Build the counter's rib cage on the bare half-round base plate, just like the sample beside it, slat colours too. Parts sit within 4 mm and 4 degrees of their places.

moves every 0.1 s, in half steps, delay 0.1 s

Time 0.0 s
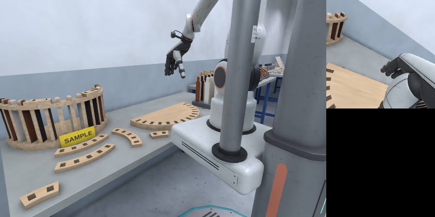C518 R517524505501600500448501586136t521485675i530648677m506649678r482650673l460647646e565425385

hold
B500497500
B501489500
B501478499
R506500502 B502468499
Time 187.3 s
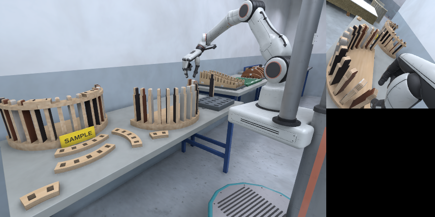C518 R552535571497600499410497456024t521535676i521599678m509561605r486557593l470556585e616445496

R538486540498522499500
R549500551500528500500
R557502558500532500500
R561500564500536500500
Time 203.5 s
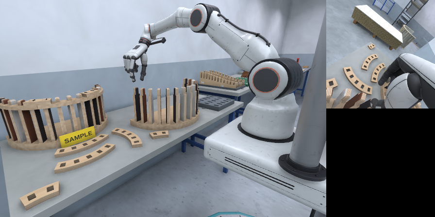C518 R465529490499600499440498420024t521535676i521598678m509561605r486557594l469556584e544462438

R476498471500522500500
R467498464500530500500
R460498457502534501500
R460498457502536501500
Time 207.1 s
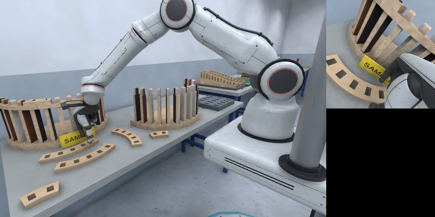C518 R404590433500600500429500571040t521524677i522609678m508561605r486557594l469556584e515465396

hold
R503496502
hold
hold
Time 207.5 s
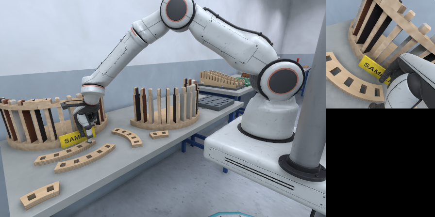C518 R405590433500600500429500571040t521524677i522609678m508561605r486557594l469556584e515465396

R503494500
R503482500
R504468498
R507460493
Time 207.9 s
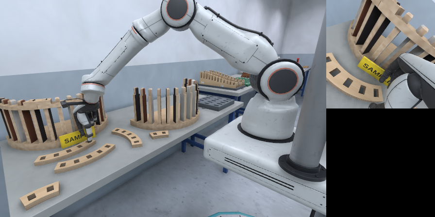C518 R405588433500600500429500571040t521524677i522609678m508561605r486557594l469556584e516464396

R514462483
R523482467
R532502451
R542520434
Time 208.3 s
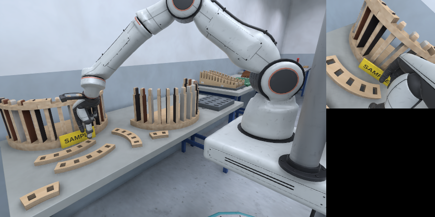C518 R408582428500600500429499571040t521524677i522609678m508561605r486557594l469556584e519458394

R548526426
R546526427
R542522437498502499500
R531516456
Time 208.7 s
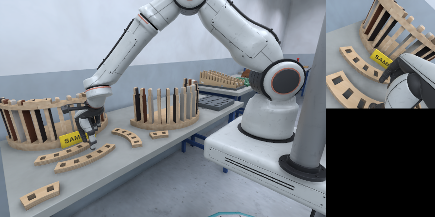C518 R417588412499600501429499571040t521524677i522609678m508561605r486557594l469556584e522454387

R521510471
R512504486
R505500496
hold
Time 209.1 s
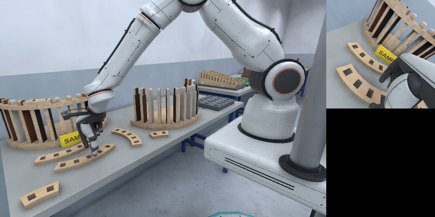C518 R421590407500600500430500571040t521524677i522609678m508561605r486557594l469556584e523453384

hold
R497506493500498500500
R495516487500496500500
R495530489
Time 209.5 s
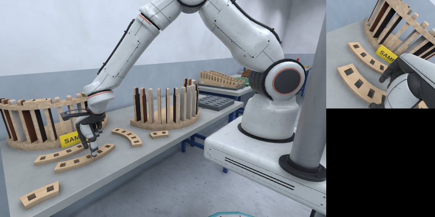C518 R420591406500600500429500571040t521524677i522609678m508561605r486557594l469556584e523453383

R496534495t500504500i500497500
R500532497t500506500i500495500
R503524500i500495500
R503512500t500505500i500494500
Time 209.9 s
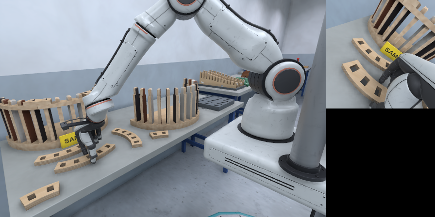C518 R419599405500600500429500570034t521528677i522606678m508561605r486557594l469556584e519458383

Rt500504500i500495500
Rt500504500i500495500
Rt500499500i500494500
Rt500498500i500493500
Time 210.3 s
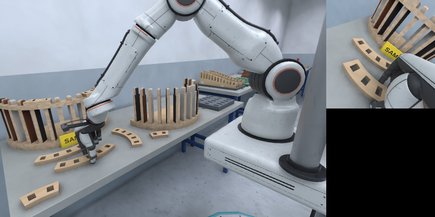C518 R419599405499600500429499570030t521532677i521604678m508561605r486557594l469556584e518458383

R506506499
Ri500492499
Ri500491499
hold
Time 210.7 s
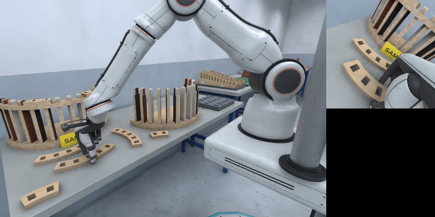C518 R419599405499600500429499570030t521530677i521601679m509561605r486557594l469556584e518458383

Rt500502500i500496499
Rt500507499i501492498m500501498r500500498l501500499
Rt501512498i502487497m500500495r500500496l501501496
Rt501513498i502486497r500500496
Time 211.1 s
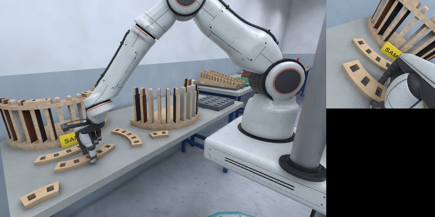C518 R419599405499600500429499570028t521531677i521598678m509562604r486557593l470556584e518458383

Rm500500495r500500496l501501496
Rm500500496r500500496l501501497
Rm500500496r500500496l501501497
R506502499m500500496r500501496l500501497
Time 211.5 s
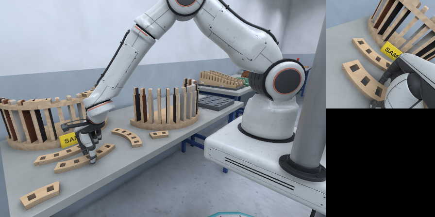C518 R419599405499600500429499570027t521532676i521598678m509562597r486557588l470558578e518458383

R506490499m500500496r500501496l500500497
R507472500m500500496r499501496l500501497
R515448506m500501496r499501496l500501497
R531434515
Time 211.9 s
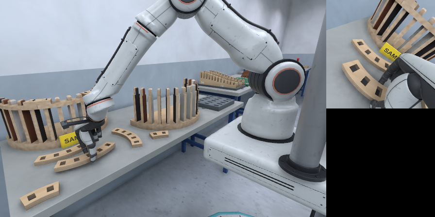C518 R420595405500600500429500570027t521532677i521598678m509562592r486558583l470559575e519457383

R551434529m500502498r500502498l500501498
R568438538
R576442544
R578440545m500500499r499502499
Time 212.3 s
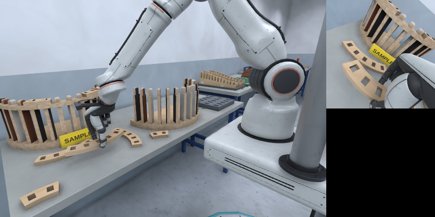C518 R431582411499600500429499570028t521532677i521598678m509564590r486560580l469560572e531445385

R579440544
R581440545
R581440545
R578440545
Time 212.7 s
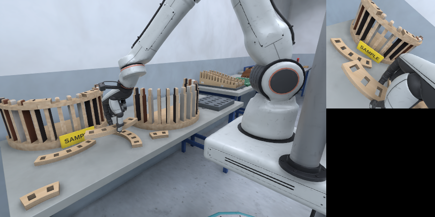C518 R448568421499600500429499570028t521532677i521598678m509564589r485561580l469560572e549434387

R578442545
R579442544
R579440544
R578440543
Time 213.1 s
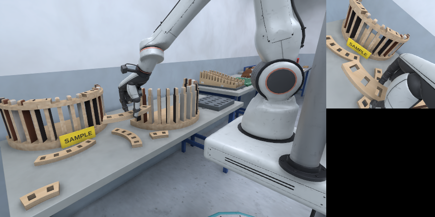C518 R464555431499600500429499570028t521531677i521598678m509564589r485561580l469560572e568427386

R576442544
R576440544
R576440544
R576438544
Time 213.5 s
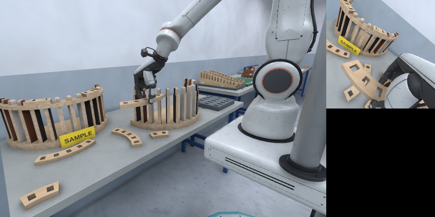C518 R481543441499600500429499570028t521531677i521598678m509564589r485561580l469560572e586425381

R578440543
R576440544
R576446549
R576454556
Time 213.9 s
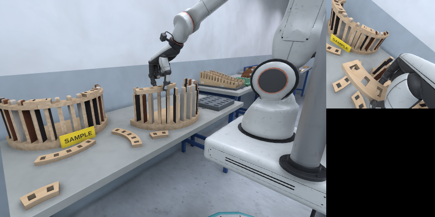C518 R498530451499600500429500570028t521531677i521598678m509564589r485561580l469560572e599426371

R576466566501500498500
R573482574
R570500581
R564514582
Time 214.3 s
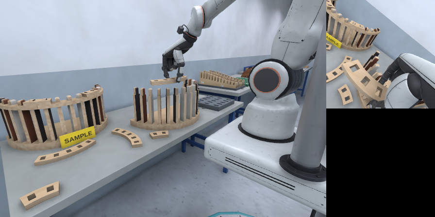C518 R514524465499600500429500570028t521531677i521598678m509564589r485561580l469560572e599427364

R560520584
R560524584
R560524584
R560524582503502500500
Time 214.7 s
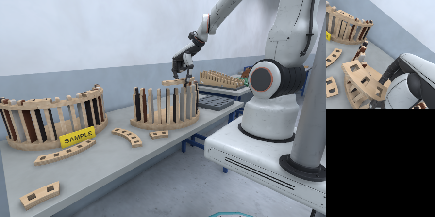C518 R528529483500600499429501570028t521531677i521598678m509564589r485561580l469560572e591425373

R556522576
R547520565
R534514549
R522508531
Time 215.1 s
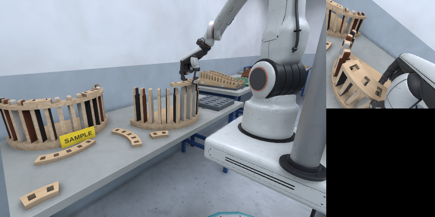C518 R539534499500600499429501571028t521531677i521598678m509564589r485561580l469560572e586425386

R512502514
hold
hold
hold
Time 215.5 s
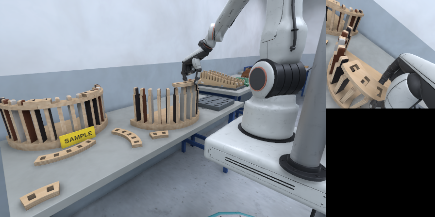C518 R541535502500600499429500571028t521531677i521598678m509564589r485561580l469560572e586425390

hold
hold
R498498499t502513498
R497500498
hold
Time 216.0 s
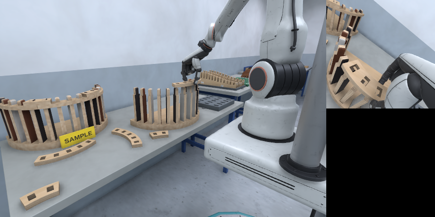C518 R541535502500600500429500571028t522532677i521598678m509564589r485561580l469560572e586425390

R501498498
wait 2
R497500498
R495502497502498501500
R495506497
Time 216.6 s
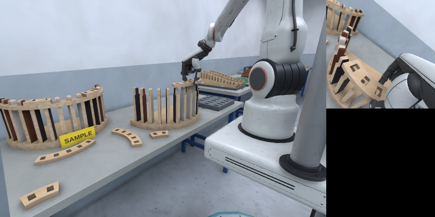C518 R540536502500600500429500571028t522532677i521598678m509564589r485561580l469560572e586425390

R497506498502498501500
R498506499
R500506500
R500510500
